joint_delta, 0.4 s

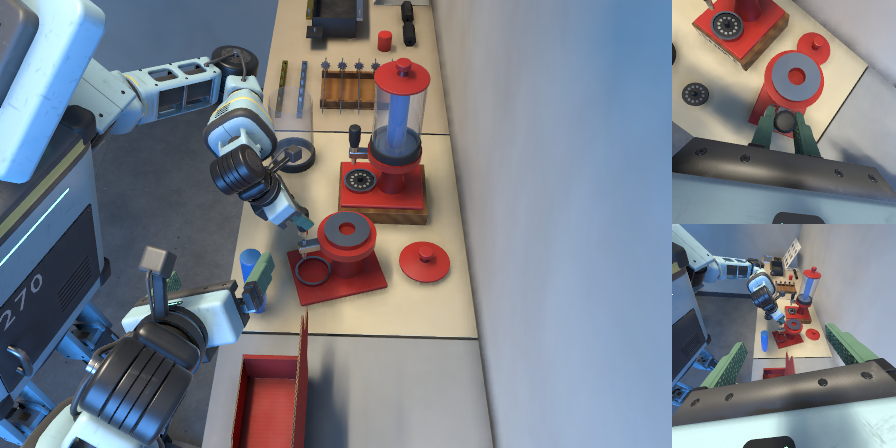R joints 92 23 -35 92 -66 84 -48, 445 -29 531, -16 89 -42, 89 31 33, 110. L joints 65 67 -60 139 -137 106 105, 384 356 198, 40 38 -83, 70 -71 1, 25. Torso joints 490. Base. Camera 713 -379 1106, -22 62 -76, 94 34 1

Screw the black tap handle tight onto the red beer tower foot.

L492499496499491496504475
